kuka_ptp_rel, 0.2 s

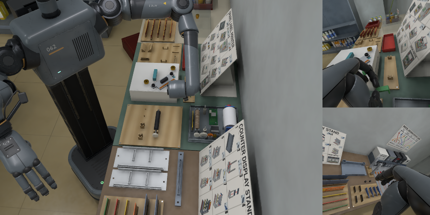R joints 34 71 0 122 69 -98 39, 538 -319 476, 0 0 -100, 100 0 0, 96, tips 17 -13 122, 29 106 123, 6 107 125, -18 107 121. L joints 60 73 -88 99 -101 98 28, 382 363 120, 15 32 -94, 94 -35 3, 0, tips 17 -34 107, 25 -55 109, 6 -45 63, -14 -42 57. Torso joints 734. Base. Camera 1017 -272 1125, -50 39 -77, 65 76 -5

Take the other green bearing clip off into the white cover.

R: PTP_REL {A1 -0.15, A2 0.02, A3 0.18, A4 0.07, A5 0.04, A6 0.00, A7 -0.02}
L: PTP_REL {A1 -3.36, A2 2.02, A3 0.95, A4 6.39, A5 4.70, A6 -1.15, A7 12.55}
L: SET_thumb({thumb_x -0.3, thumb_y -1.3, thumb_z -0.7})
